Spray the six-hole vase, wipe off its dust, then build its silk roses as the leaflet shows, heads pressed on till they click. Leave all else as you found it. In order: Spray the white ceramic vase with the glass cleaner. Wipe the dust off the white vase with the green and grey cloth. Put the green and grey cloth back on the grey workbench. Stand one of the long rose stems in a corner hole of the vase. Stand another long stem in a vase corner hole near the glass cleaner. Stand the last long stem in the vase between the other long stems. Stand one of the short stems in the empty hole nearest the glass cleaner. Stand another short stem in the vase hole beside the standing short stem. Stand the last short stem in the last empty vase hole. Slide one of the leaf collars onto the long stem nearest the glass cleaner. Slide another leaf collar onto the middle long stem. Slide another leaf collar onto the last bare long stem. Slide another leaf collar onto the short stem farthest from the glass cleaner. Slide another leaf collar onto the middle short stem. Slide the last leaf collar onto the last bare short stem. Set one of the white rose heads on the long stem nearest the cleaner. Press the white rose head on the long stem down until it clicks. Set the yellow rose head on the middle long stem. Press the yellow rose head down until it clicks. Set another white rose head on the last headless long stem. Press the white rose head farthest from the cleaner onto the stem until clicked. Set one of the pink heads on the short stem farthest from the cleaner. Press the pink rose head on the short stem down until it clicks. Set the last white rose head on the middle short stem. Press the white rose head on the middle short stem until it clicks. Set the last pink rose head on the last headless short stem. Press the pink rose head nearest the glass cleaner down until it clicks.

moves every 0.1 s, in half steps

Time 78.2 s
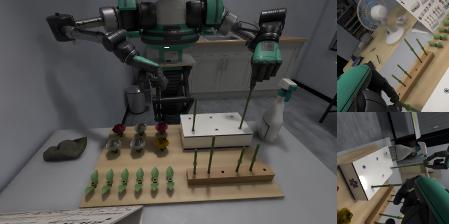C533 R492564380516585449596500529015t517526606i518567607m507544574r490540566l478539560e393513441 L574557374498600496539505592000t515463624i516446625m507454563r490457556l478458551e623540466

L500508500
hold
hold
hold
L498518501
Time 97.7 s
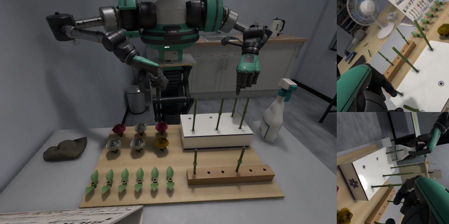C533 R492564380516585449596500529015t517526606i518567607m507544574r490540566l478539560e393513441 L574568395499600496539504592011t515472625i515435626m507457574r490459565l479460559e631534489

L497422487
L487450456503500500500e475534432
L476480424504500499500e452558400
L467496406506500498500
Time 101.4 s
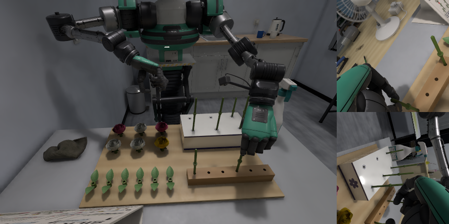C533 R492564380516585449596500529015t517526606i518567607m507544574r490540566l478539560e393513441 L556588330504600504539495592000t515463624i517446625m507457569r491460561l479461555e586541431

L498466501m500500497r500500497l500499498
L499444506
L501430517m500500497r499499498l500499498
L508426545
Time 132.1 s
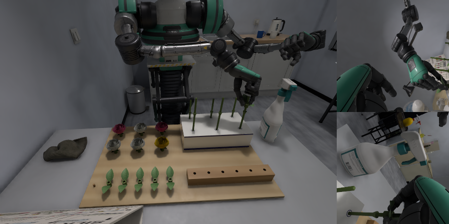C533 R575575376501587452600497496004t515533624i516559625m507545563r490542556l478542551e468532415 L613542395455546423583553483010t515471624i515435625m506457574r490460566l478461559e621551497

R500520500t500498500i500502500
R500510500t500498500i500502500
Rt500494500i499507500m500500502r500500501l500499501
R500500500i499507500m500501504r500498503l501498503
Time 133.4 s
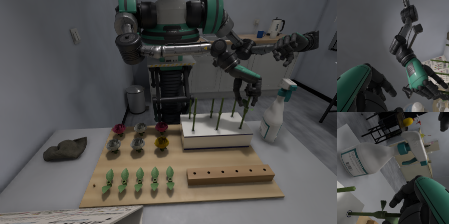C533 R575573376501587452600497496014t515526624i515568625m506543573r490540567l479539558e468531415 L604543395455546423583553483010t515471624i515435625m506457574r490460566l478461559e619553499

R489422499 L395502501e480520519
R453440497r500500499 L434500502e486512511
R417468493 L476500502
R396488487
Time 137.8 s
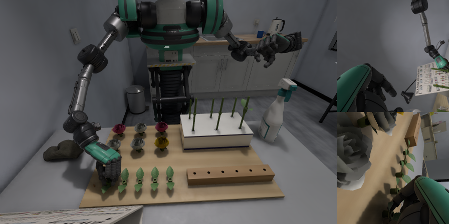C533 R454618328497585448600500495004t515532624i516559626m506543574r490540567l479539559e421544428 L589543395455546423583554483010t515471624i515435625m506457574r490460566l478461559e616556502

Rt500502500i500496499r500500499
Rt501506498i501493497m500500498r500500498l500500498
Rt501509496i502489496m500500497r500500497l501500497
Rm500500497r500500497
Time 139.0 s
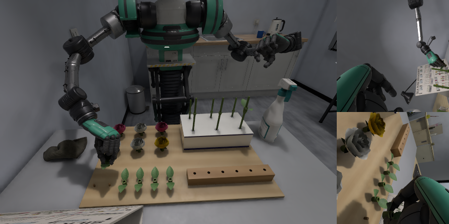C533 R456599337498585448600500495002t514534624i516557626m506544565r490541558l478541553e404534436 L589543395455546423583554483010t515471624i515435625m506457574r490460566l478461559e616556502

R562430547503500497500t502510497m500501498r500501498l500501498
R577436543e483466501
R580438541503498497500
R579440539m500501499r499501499
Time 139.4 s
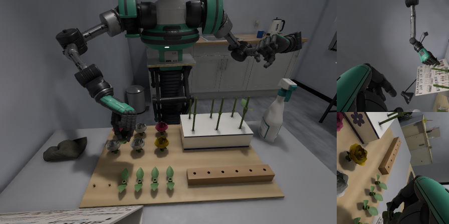C533 R470584347498586449600499495002t515534624i516557626m506545564r490542556l478542551e399527437 L589543395455546423583554483010t515471624i515435625m506457574r490460566l478461559e616556502

R580440541503500497500
R581440539503500497500
R581442539503500497500
R581442539503500497500
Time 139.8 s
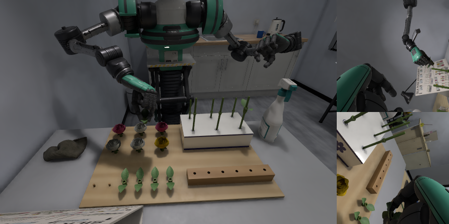C533 R487572355499587450600498495003t515534624i516557626m506546563r490542556l478542551e401525434 L589543395455546423583554483010t515471624i515435625m506457574r490460566l478461559e616556502

R584444540
R587450537502500499500e533490465
R590456534
R595468531502498499500
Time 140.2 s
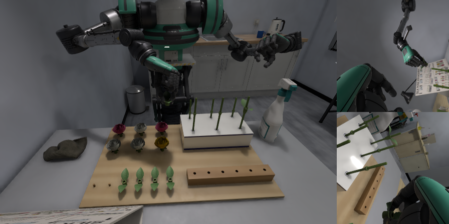C533 R506561364500587451600497495003t515534624i516557626m506546563r490542556l478542551e409523427 L589543395455546423583554483010t515471624i515435625m506457574r490460566l478461559e616556502

R601480528
R604490523502500499500
R605498520
R603502519
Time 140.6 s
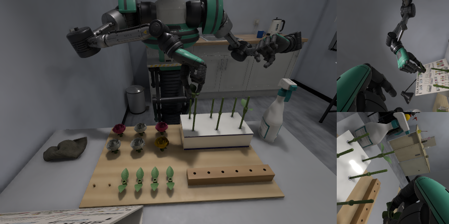C533 R528559369500588452600497495003t515534624i516557626m506546563r490542556l478542551e424526417 L589543395455546423583554483010t515471624i515435625m506457574r490460566l478461559e616556502

R603504519e585502469
R598502518
R585502515
R556500508
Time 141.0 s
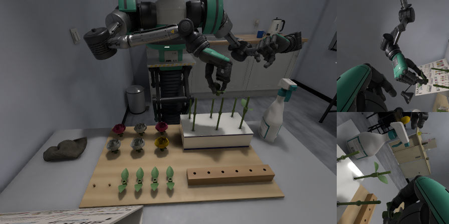C533 R548559373500588452600497495003t515534624i516557626m506546563r490542556l478542551e442526412 L589543395455546423583554483010t515471624i515435625m506457574r490460566l478461559e616556502

R527500504
R507500502
R501500502
hold
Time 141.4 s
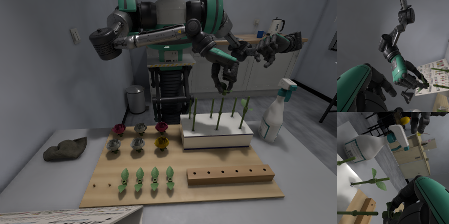C533 R552559373501588452600497495003t515534624i516557626m506546563r490542556l478542551e446526412 L589543395455546423583554483010t515471624i515435625m506457574r490460566l478461559e616556502

hold
R500504503
R500508503
R500508503
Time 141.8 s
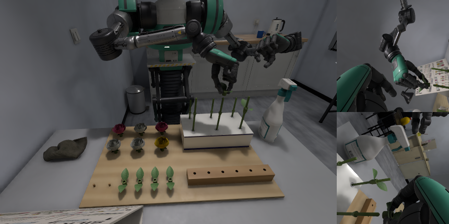C533 R552560374501588452600497495003t515534624i516557626m506546563r490542556l478542551e446527412 L589543395455546423583554483010t515471624i515435625m506457574r490460566l478461559e616556502

R500508503
R500508503
R501510502
R500510500
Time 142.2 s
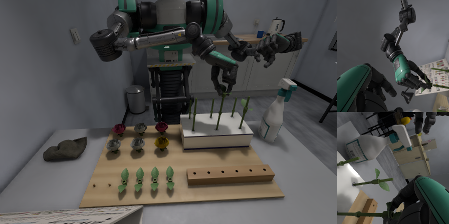C533 R552562374501588452600497495003t515534624i516557626m506546563r490542556l478542551e446528412 L589543395455546423583554483010t515471624i515435625m506457574r490460566l478461559e616556502

R498510501
R498510501
R500510500
hold
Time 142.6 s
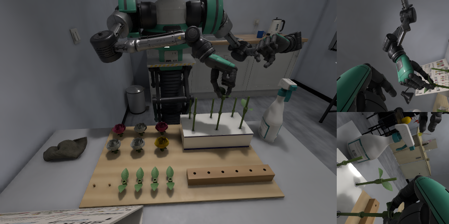C533 R552565374501588452600497495003t515534624i516557626m506546563r490542556l478542551e445529413 L589543395455546423583554483010t515471624i515435625m506457574r490460566l478461559e616556502

hold
hold
hold
R498520501
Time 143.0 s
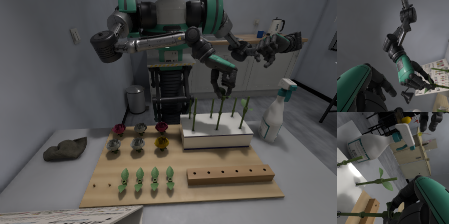C533 R552565374501588452600497495003t515534624i516557626m506546563r490542556l478542551e445529413 L589543395455546423583554483010t515471624i515435625m506457574r490460566l478461559e616556502

R498538501t502507498i501492497
R498548501t500502499i500497499
R497546500t500499500i500501500
R498536501t500499500i500502500
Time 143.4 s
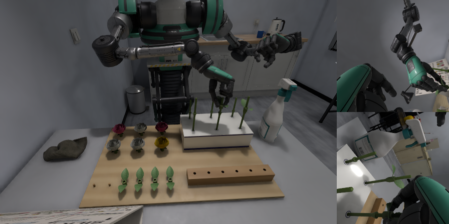C533 R552575374501588452600497495005t515532624i516558626m506546563r490542556l478542551e445533414 L589543395455546423583554483010t515471624i515435625m506457574r490460566l478461559e616556502

R500522500t500499500i500502500
Rt500498500i500502500
Rt500495500i499507500m500500502r500499502l500499501
Rt500494500i499508500m500501504r501497503
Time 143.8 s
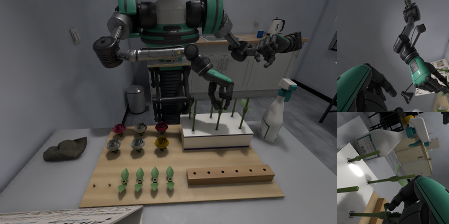C533 R552577374501588452600497495008t515530624i516561626m506546563r490542556l478542551e445535415 L589543395455546423583554483010t515471624i515435625m506457574r490460566l478461559e616556502

Rt500496500m500499505r500499506l500499504
Rt500499500m500498507r500499504l501497505
Rr500500503l501499506
Rm500499504r500501504
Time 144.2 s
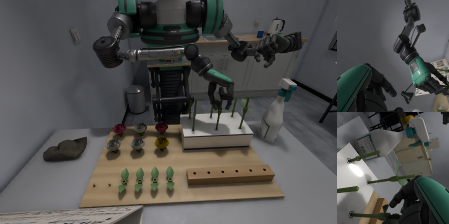C533 R552577374501588452600497495014t515526624i515568626m506544571r490540562l478539557e445535415 L589543395455546423583554483010t515471624i515435625m506457574r490460566l478461559e616556502

R500498500m500500502r500501504l500501503 L493500501
R500482500m500500502l500500502 L455500498
R500464500m500500502r500500503 L412500497e491510505
R497438500e498468488 L392498498e491508505
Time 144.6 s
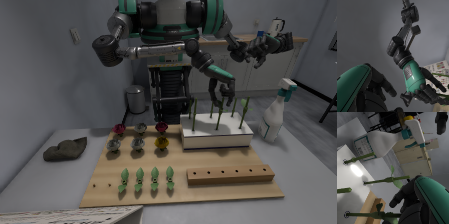C533 R552572374501588452600497495014t515527624i515568626m507543574r490541566l478539559e445533414 L577543394455546424583554483010t515471624i515435625m506457574r490460566l478461559e615557502

R492424499r500499501e493460488 L396498500e493506501
R462436495 L434498502498502501500e496504498
R428464492 L476500502
R407482488
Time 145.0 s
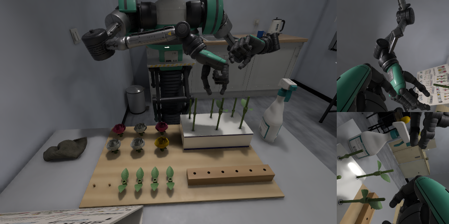C533 R542560373501587451600497495014t515527624i515568626m507543574r490540566l478539559e438527413 L566543394454545424582554482010t515471624i515435625m506457574r490460566l478461559e614558502

R399492484
R396498484
R395500485
R399504482e421484542
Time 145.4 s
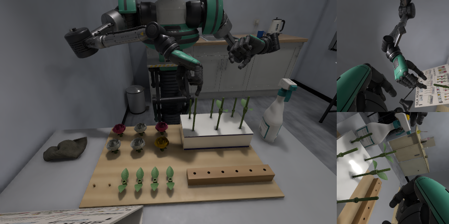C533 R522559370501587451600496495014t515527624i515568626m507543574r490540566l478539559e419526420 L566543394454545424582554482010t515471624i515435625m506457574r490460566l478461559e614558502

R403516476
R411532467498500501500
R417548459
R428558453500502503500
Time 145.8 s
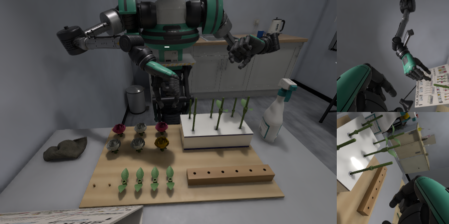C533 R501567362501587451600497496014t515527624i515568626m507543574r490540566l478539559e407525428 L566543394454545424582554482010t515471624i515435625m506457574r490460566l478461559e614558502

R435564450498502504500
R438568450
R438566450497500503500
R438566450
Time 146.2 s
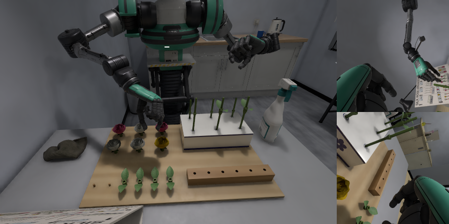C533 R488582351499587450600499495014t515527624i515568626m507543574r490540566l478539559e405528431 L566543394454545424582554482010t515471624i515435625m506457574r490460566l478461559e614558502

R438566450497502503500
R438566450
R439568451497500503500
R438566450497500503500
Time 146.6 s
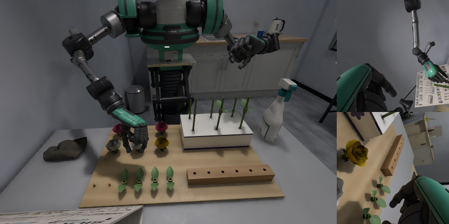C533 R475597340498586449600500495014t515527624i515568626m507543574r490540566l478539559e408533431 L566543394454545424582554482010t515471624i515435625m506457574r490460566l478461559e614558502

R439564451
R450552461497500503500
R464538472
R481518487
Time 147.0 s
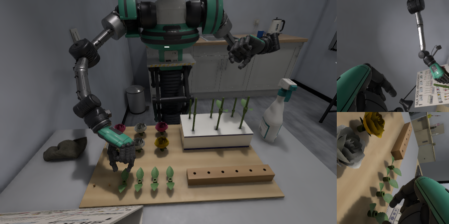C533 R465607332497585448600500495014t515527624i515568626m507543574r490540566l478539559e413539430 L566543394454545424582554482010t515471624i515435625m506457574r490460566l478461559e614558502

R495506497
hold
hold
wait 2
R502518490
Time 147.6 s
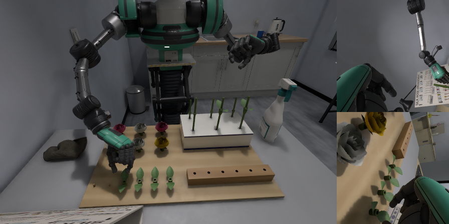C533 R465607332497585447600501495014t515527624i515568626m507543574r490540566l478539559e414539430 L566543394454545424582554482010t515471624i515435625m506457574r490460566l478461559e614558502

R506536482e534512482
R509544485502500499500
R504540489t500502500i500495499
R502532496t500504500i500493499
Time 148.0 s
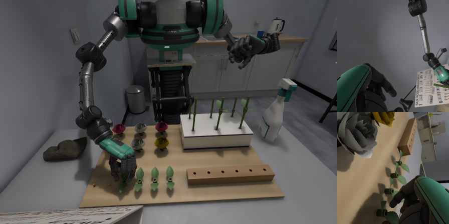C533 R466615329498586448600500495013t515527624i515567626m507543574r490540566l478539559e422542427 L566543394454545424582554482010t515471624i515435625m506457574r490460566l478461559e614558502

R500520500
Rt500504500i501496500
Rt500503500i500496500
R500500500t500503500
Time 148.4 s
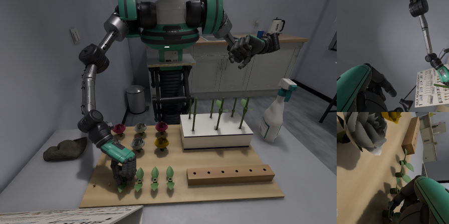C533 R467618329498585448600500495005t515532624i516560625m507543574r490540566l478539559e424544427 L566543394454545424582554482010t515471624i515435625m506457574r490460566l478461559e614558502

Rt500503500i500496500
Rt500504500i500501500
Rt500501500i500498500
Rt500505499i501493498m500500499r500500498l501500499
